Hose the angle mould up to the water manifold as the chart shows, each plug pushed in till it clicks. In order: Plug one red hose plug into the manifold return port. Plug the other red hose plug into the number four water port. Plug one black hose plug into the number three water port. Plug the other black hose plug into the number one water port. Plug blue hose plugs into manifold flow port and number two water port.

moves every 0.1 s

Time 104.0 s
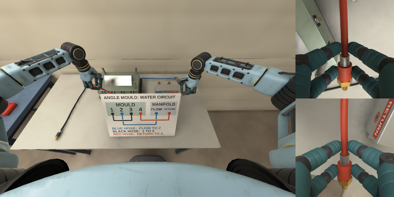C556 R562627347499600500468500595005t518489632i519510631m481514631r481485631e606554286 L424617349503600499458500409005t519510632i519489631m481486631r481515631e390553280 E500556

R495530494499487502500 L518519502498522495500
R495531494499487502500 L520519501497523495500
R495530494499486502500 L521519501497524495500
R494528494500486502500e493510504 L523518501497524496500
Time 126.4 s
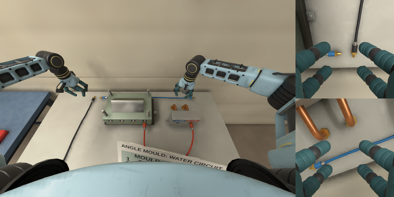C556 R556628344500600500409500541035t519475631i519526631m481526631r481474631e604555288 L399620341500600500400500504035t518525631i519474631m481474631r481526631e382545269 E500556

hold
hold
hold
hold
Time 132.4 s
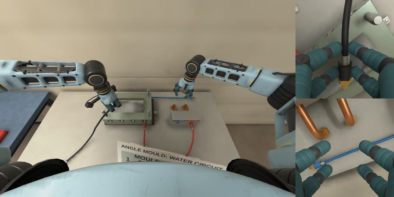C556 R556628344500600500409500541035t519475631i519526631m481526631r481474631e604555287 L457615311497600498425499566005t519511632i519489632m481486630r481515630e391537280 E500556

L542536452494501504500
L539539453494497504500e540512536
L536540457494491503500e538517532
L531540462495485502500e537519527
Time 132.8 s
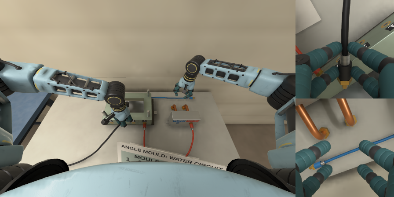C556 R556628344500600500409500541035t519475631i519526631m481526631r481474631e604555287 L469628296492599491422499562005t519511632i519489632m481486630r481515630e403541291 E500556

L525536470497480501500e527523519
L519532477498477500500i500543465e521522513
L513529483500475499500
L510528488501475499500
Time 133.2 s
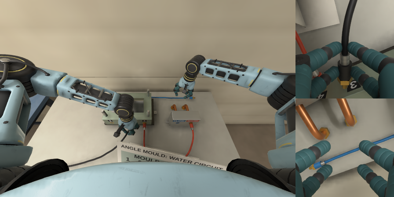C556 R556628344500600500409500541035t519475631i519526631m481526631r481474631e604555287 L476639289494599488408500540005t519510632i519489632m481486630r481515630e411548296 E500556

L508528490503475499500
L507528493504476499500
L506527494506477498500
L504525496506479498500
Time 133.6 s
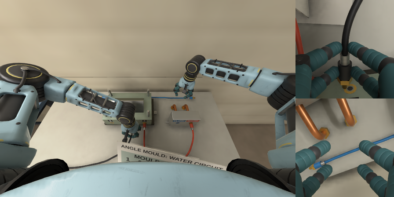C556 R556628344500600500409500541035t519475631i519526631m481526631r481474631e604555287 L478648287498600491401499514005t518510632i519489632m481486630r481515630e413554297 E500556

L502521496505483498500
L501515497504488499500
L501508498503493500500
hold
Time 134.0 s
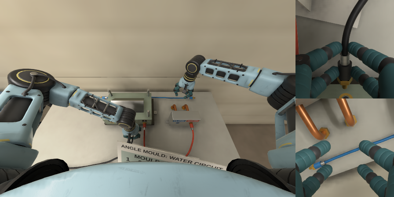C556 R556628344500600500409500541035t519475631i519526631m481526631r481474631e604555287 L479653287500600495400500500005t518510632i519489632m481486630r481515630e414559297 E500556

hold
hold
L499500499500500499500
hold
hold
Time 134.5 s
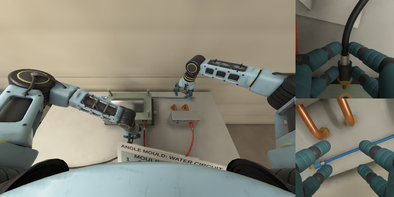C556 R556628344500600500409500541035t519475631i519526631m481526631r481474631e604555287 L479653287500600495400500500005t518510632i519489632m481486630r481515630e414559297 E500556

hold
L500499499
L500499502501500500500
L500499508503499500500
L499499512505499500500
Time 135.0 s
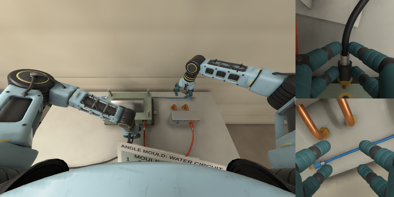C556 R556628344500600500409500541035t519475631i519526631m481526631r481474631e604555287 L479653288500600496400500500005t518510632i519489632m481486630r481515630e413559297 E500556

L499499514505499500500
L499499513
L499499512
L499499510501500500500
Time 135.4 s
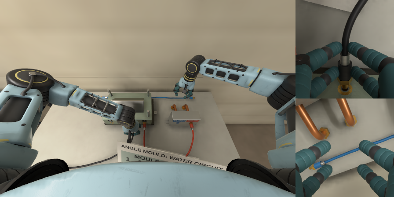C556 R556628344500600500409500541035t519475631i519526631m481526631r481474631e604555287 L479653292500600500400500499005t518510632i519489632m481486630r481515630e413559297 E500556

L499499510e504494502
L500500510e504496502
L500500512
L500500512
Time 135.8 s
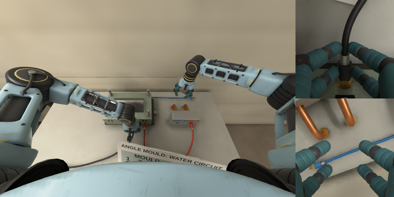C556 R556628344500600500409500541035t519475631i519526631m481526631r481474631e604555288 L479653296500600501400500499005t518510632i519489632m481486630r481515630e414558298 E500556

L500499514
L500500514
hold
L500500509
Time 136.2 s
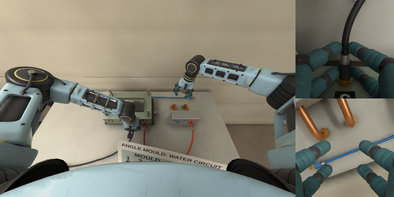C556 R556628345500600500409500541035t519475631i519526631m481526631r481474631e604555289 L479653298500600500400500499005t518510632i519489632m481486630r481515630e414558299 E500556

hold
hold
L500500502
L500500497
L500500496
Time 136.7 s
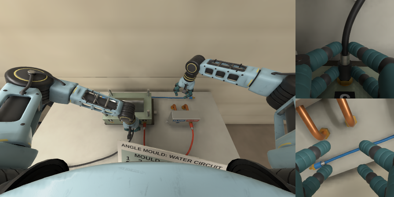C556 R556628345500600500409500541035t519475631i519526631m481526631r481474631e604555288 L479653297500600501400500499005t518510632i519489632m481486630r481515630e414558298 E500556

L500500496
hold
hold
hold
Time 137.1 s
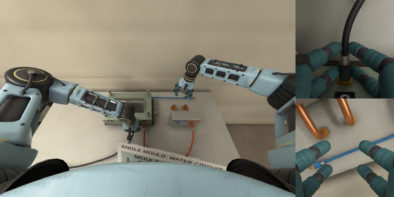C556 R556628344500600500409500541035t519475631i519526631m481526631r481474631e604555287 L479653296500600501400500499005t518510632i519489632m481486630r481515630e414558297 E500556

hold
L500500498t500472482i500540470m500536476r500463475
Lt500488492i500521487m500519490r500479490
L500499498t500507499i500496498m500497500r500502500
L500498498t500514500i500485500m500489502r500510501
Lt500516501i500483500m500488502r500512501
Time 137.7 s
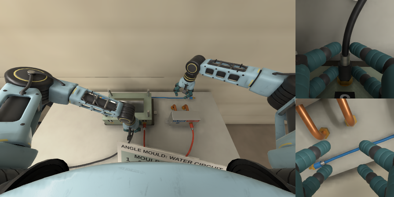C556 R556628344500600500409500541035t519475631i519526631m481526631r481474631e604555287 L479653296500600501400500499013t518516630i519487630m481483630r481518630e414558297 E500556

L500496498t500511501i500486501m500488502r500511501
L500490497t500504500i500494500m500495500r500505500
L497482495500499500500i500499500m500499500r500501500
L486475492499495500500t500499500r500499500
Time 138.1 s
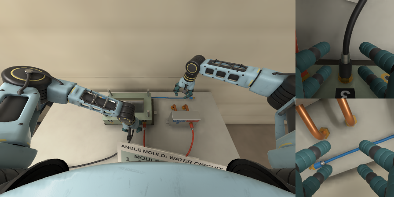C556 R556628344500600500409500541035t519475631i519526631m481526631r481474631e604555287 L479650295500600501400500499036t518526631i519474631m481474631r481527631e413556297 E500556

L472472490497490500500i500501500m500501500
L456478489496484500500r500499500
L446487490496480500500
L442495490497477500500e443503450
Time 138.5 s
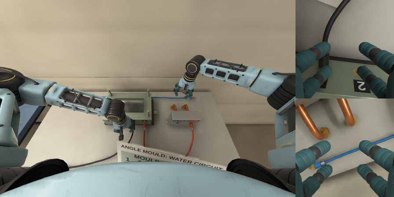C556 R556628344500600500409500541035t519475631i519526631m481526631r481474631e604555287 L469643293501600499401500487035t518525631i519474631m481474631r481526631e399552289 E500556

L442499489498476500500e445511441
L444502487499475501500e451511438
L446503486499475501500e460510436
L448504485500475501500e467506435
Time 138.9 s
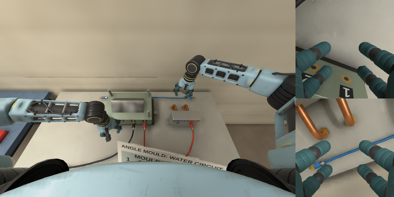C556 R556628344500600500409500541035t519475631i519526631m481526631r481474631e605555287 L449643289502600497409501458035t518525631i519475631m481474631r481526631e383555269 E500556

L448504485500475502500e473504434
L449504484501475502500e480501435
L450505483501475502500
L452505481501475502500
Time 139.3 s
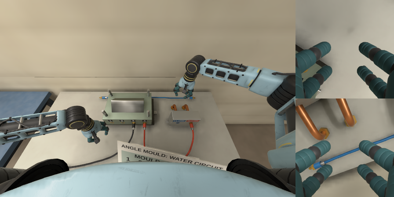C556 R556628344500600500409500541035t519475631i519526631m481526631r481474631e604555287 L432644285502600498425500434035t518525631i519475631m481474631r481526631e375555247 E500556

L453506479501475502500
L455506476501475502500
L457507473501475502500
L458507470500475502500
